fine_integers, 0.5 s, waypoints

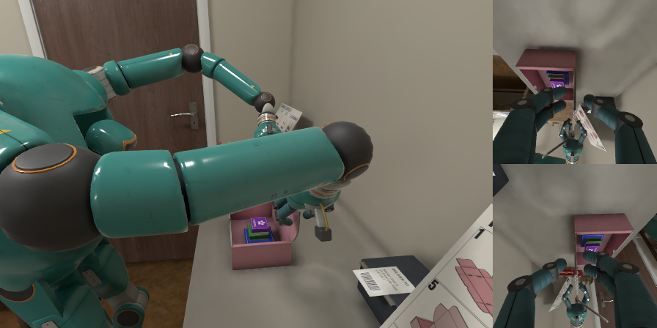R 569 -203 153, -2 64 -77, -100 -3 0, 24, tips 0 -21 145, 12 20 146, -12 21 146. L 566 72 153, 0 -64 -77, 100 -1 1, 25, tips 0 22 145, 12 -20 147, -12 -20 146. Base. Camera 430 -646 425, 8 94 -33, 100 -9 -2
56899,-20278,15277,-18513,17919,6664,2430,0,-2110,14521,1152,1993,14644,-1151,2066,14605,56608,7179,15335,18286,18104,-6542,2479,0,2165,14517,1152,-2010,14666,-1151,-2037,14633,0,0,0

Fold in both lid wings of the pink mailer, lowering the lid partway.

56898,-20295,15287,-18514,17920,6661,1038,0,-1356,14517,1151,1125,14645,-1152,1373,14605,56607,7182,15349,18287,18102,-6541,1013,0,1410,14514,1152,-1083,14667,-1152,-1297,14632,3,-6,-2
